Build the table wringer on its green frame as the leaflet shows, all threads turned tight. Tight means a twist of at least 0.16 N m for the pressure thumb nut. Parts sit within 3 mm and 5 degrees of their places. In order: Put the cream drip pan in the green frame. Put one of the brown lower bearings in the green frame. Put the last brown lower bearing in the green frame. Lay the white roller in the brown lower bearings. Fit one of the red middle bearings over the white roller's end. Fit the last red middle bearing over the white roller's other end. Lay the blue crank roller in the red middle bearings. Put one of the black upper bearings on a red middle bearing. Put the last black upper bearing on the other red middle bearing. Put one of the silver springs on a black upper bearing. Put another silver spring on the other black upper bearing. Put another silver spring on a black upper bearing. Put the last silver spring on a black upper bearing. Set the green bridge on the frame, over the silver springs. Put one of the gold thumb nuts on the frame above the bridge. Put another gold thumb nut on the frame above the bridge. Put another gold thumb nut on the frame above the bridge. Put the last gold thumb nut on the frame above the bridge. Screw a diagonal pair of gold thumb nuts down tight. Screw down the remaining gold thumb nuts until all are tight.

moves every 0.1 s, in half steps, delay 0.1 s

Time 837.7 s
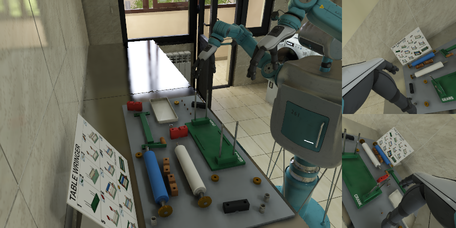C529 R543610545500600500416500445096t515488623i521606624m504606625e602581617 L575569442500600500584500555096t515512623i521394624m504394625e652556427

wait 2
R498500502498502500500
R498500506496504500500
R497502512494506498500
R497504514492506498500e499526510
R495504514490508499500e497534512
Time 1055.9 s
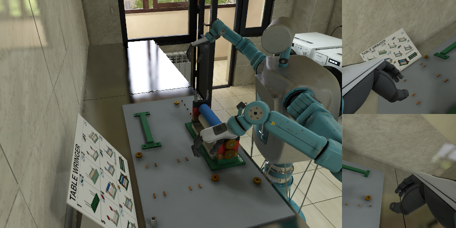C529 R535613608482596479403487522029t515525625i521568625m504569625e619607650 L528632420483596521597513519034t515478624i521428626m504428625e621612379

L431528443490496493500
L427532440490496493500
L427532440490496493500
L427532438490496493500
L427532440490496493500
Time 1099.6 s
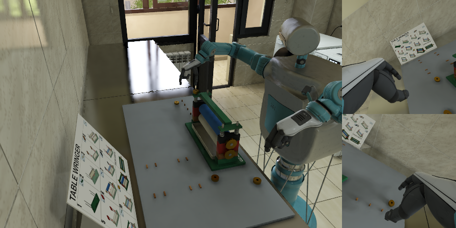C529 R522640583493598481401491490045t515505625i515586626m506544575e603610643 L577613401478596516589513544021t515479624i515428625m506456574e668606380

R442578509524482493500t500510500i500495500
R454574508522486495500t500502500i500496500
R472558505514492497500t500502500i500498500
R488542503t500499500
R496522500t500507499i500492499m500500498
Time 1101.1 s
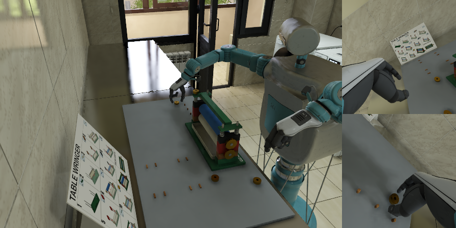C529 R508668586500600500403500474026t515518625i515575625m506544574e590613637 L577613401478596516589513544021t515479624i515428625m506456574e668606380

R500506500
hold
R500500500t500504500i500497500
Rt500510500i500491500
Rt500513500i500488500
Rt500502500i500498500
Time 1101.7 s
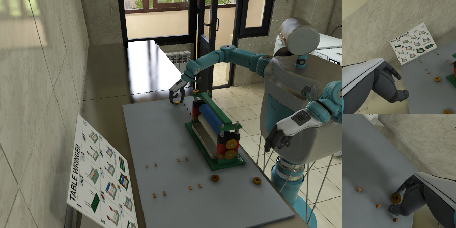C529 R508669586500600500403500475021t515522625i515572626m506544574e589613637 L577613401478596516589513544021t515479624i515428625m506456574e668606380

Rt500505498i500495498m500500499
Rt501509497i501491497m500500497
Rt501513497i501488497
Rt501511497m500500497
Rt501512497i502489497m500500497
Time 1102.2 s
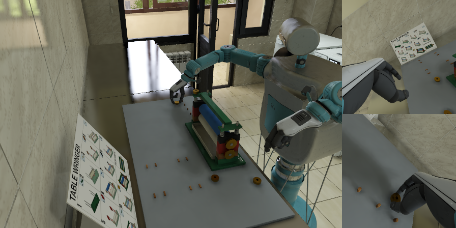C529 R508669586500600500403500475011t515528624i515566625m506544571e589613637 L577613401478596516589513544021t515479624i515428625m506456574e668606380

Ri502488497m500500497
Rm500500497
R500496500m500500497
R502478498
R506456492m500500497
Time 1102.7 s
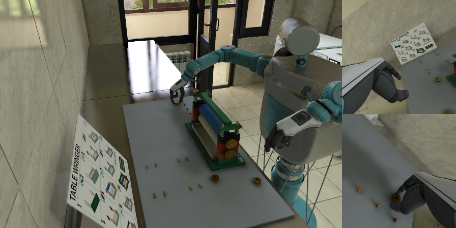C529 R508668586500600500403500475011t515528624i516566625m506544567e589613637 L577613401478596516589513544021t515479624i515428625m506456574e668606380

R517438473
R528430455
R537428440m500501498e488476495
R543432432e481478487
R546436428e475480483
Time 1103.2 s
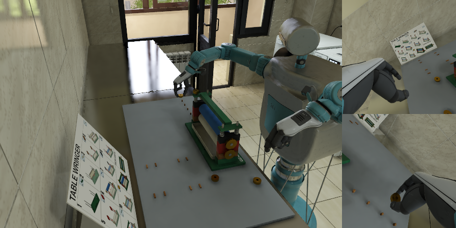C529 R515651576500600500403500475012t515528624i516566625m506544563e588610636 L577613401478596516589513544021t515479624i515428625m506456574e668606380

R548442425500500500500e469478478
R548442423e462472470
R548442423
R548442423
R548442425
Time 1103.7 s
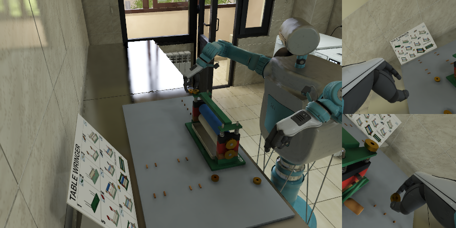C529 R528636556499600500403499475012t515528624i516566625m506545563e580603630 L577613401478596516589513544021t515479624i515428625m506456574e668606380

R548442423
R548442425
R545446430e467446438
R541452438
R532462452
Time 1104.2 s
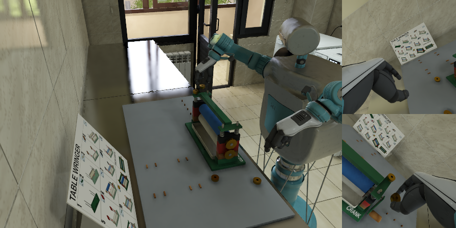C529 R540621536499600500403499475012t515528624i516566625m506545563e569592615 L577613401478596516589513544021t515479624i515428625m506456574e668606380

R520474467
R509488482
hold
hold
hold
hold
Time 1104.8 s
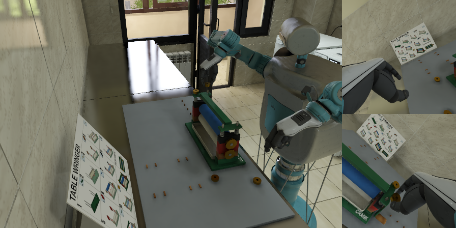C529 R544616530500600500403500475012t515528624i516566625m506545563e566586608 L577613401478596516589513544021t515479624i515428625m506456574e669606380

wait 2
R500500498
R502502494
R503504490
R503504490502502500500
R503504490
R501504490
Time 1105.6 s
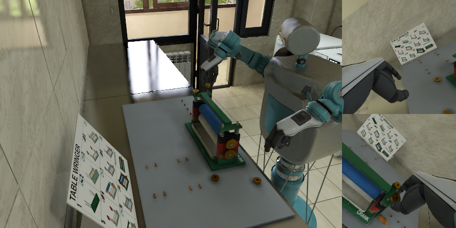C529 R544617528500600500403500475012t515528624i516566625m506545563e565585606 L577613401478596516589513544021t515479624i515428625m506456574e669606380

R500508494
R500510498
R500512500
R502512500
R502512500
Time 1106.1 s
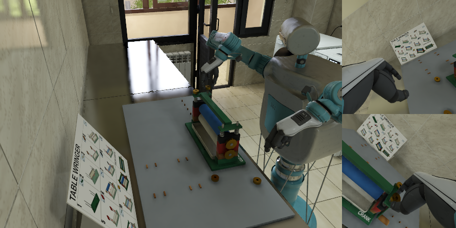C529 R544619527500600501403500476012t515528624i516566625m506545563e564586605 L577613401478596516589513544021t515479624i515428625m506456574e669606380

R500510500
R500510500
R500512500
R500510500
hold
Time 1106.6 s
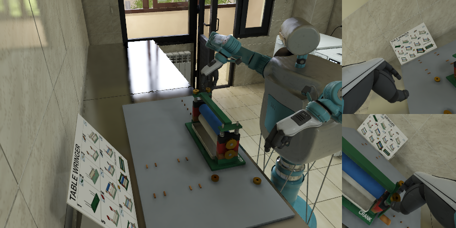C529 R545622527499600501403500476012t515528624i516566625m506545563e564587605 L577613401478596516589513544021t515479624i515428625m506456574e669606380

R500500500
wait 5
Rt501506499i501493499
Rt500501500i500499500
Rt500499500i500501500
Rt500499500i500501500
Rt500498500i500502500
Rt500497500i500502500
Rt500496500i500504500
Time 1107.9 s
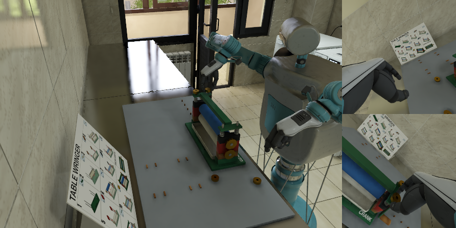C529 R545622527500600501403500475015t515526624i515568626m506545563e564587605 L577613401478596516589513544021t515479624i515428625m506456574e669606380

Rt500496500i500503500m500499504
Rm500500506
Rm500500506
Rm500500506
Rm500499505
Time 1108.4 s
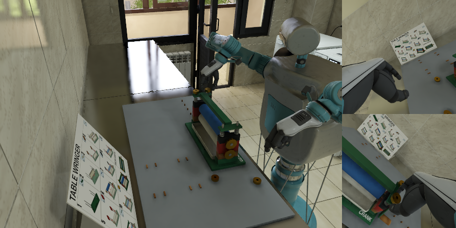C529 R545622527500600501403500475021t515522624i515572626m506544568e564587605 L577613401478596516589513544021t515479624i515428625m506456574e669606380

Rm500500502
Rm500500502
Rm500500502
R498492504 L494506504t500503500i500497500
R498476508 L483520513
R493472522 L469534524498506498500
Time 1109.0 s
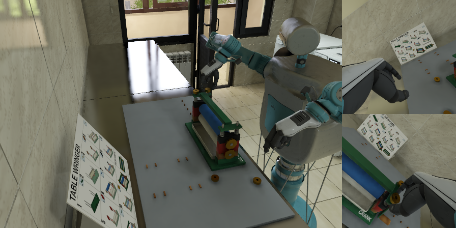C529 R544621527500600501403500475021t515522624i515572626m506543574e564587605 L576614402478596516589513544024t515480624i515426625m506456574e668606380

R488486547 L458546532496518494500
R482504571494504500500 L448556539494528492500
R478518589488508503500 L444562543492532492500
R477524599484512505500 L442564545492534492500
R477526603482512507500 L442564545492534492500
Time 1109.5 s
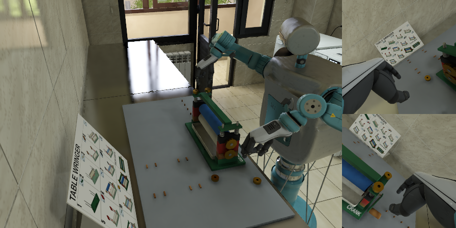C529 R540620544498600495402497479021t515522624i515572626m506543574e571593619 L564628411487598514597509524026t515481624i515425625m506456574e659603379

R477526603480512507500 L442564545490532493500
R477528601482514507500 L444564545490532495500e430490510
R477526599482514507500 L444566543490534495500e427492516
R479524591484512507500 L446568541488534497500
R482520577488508505500 L452568538488532497500
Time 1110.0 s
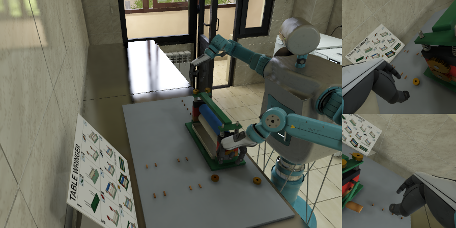C529 R534627570490597479401488492021t515522624i515572626m506543574e597607640 L549646423498600507600503492026t515481624i515425625m506456574e640601382

R487516555494504502500 L460566534490530497500
R492510534 L469560524492522498500
L483548513496512500500
L494530504
R500500500 L500514500
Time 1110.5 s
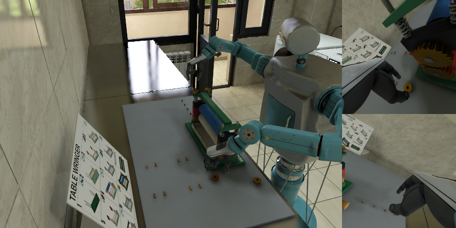C529 R532630580488596475401487495021t515522624i515572626m506543574e609610645 L541661429500600500596500472026t515481624i515425625m506456574e627604386

hold
hold
hold
hold
L500516498
L500530498500498500500
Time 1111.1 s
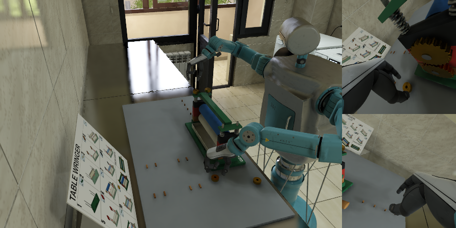C529 R531630580488596475401487495021t515522624i515572626m506543574e609610645 L541662429500600500596500473026t515481624i515425625m506456574e626605386

L502536498e494506502
L502530500
L500516500
hold
hold
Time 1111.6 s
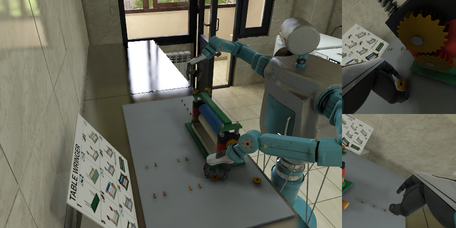C529 R531630580488596475401487495021t515522624i515572626m506543574e609610645 L541669429500600500596500473026t515481624i515425625m506456574e626607386

Lt500497500i500503500
Lt500492500i500508500
Lt500488500i500512500
Lt500490500i500511500
Lt500499500i500502499
Lt501496499i501506498m500500498
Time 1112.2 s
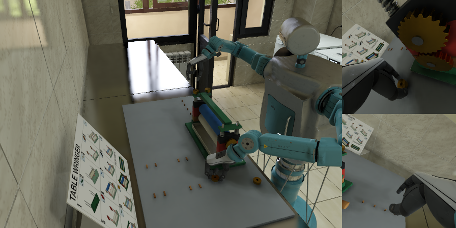C529 R531630580488596475401487495021t515522624i515572626m506543574e609610645 L541669429500600500596500473014t515473625i515433626m506456574e626607386

Lt501490497i502511496m500500497
Lt501489497m500500497
Lt501487497i502512497m500500497
Lm500500497
L500500500m500500497
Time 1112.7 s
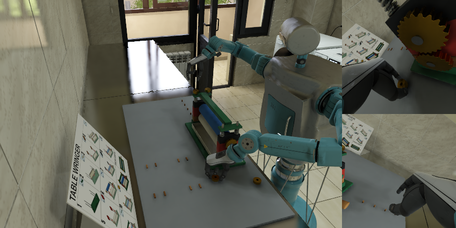C529 R531630580488596475401487495021t515522624i515572626m506543574e609610645 L541669429500600500596500473013t515473624i516434625m506456570e626607386

Lm500500497
hold
L500496500m500500497
L500480500
L500458500500498500500m500500497
L500432500500488500500
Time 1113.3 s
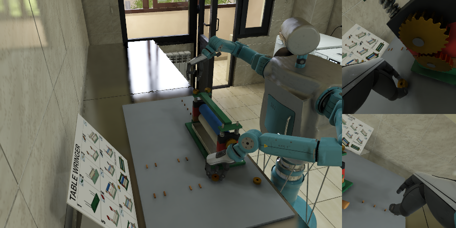C529 R531630580488596475401487495021t515522624i515572626m506543574e609610645 L541667429500600500596500473012t516472624i516434625m506456565e626606386

L500414500500478500500
L500404504500474500500
L502400508500472500500e498452508
L507400516500470500500e495446514
L511402525500470500500e489448519
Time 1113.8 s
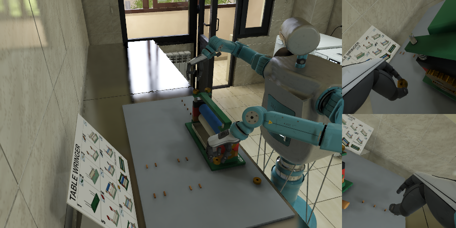C529 R531630580488596475401487495021t515522624i515572626m506543574e609610645 L541645430500600500600500492012t516472624i516434625m506456564e627598387

L516408539500470500500e483446525
L521416549500472498500
L523430557500474498500
L523444557500476500500
L518462545
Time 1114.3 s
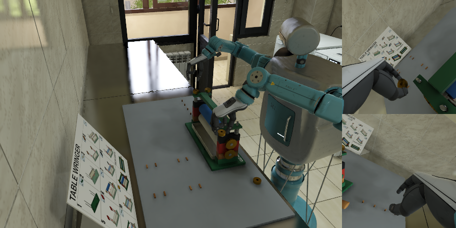C529 R531630580488596475401487495021t515522624i515572626m506543574e609610645 L546622440500600500598500518012t516472624i516434625m506456564e622584393

L514476533500496500500
L509488516
L502496506
hold
hold
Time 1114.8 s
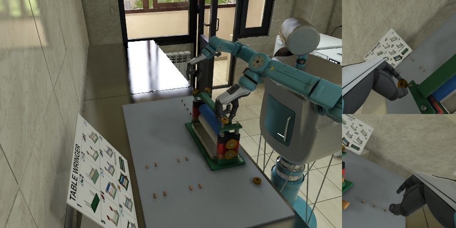C529 R531630580488596475401487495021t515522624i515572626m506543574e609610645 L549616448500600500597500525012t516472624i516434625m506456564e620579397

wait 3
L500500502
L498502506500500498500
L499504510
L499504512498498498500
L499504510
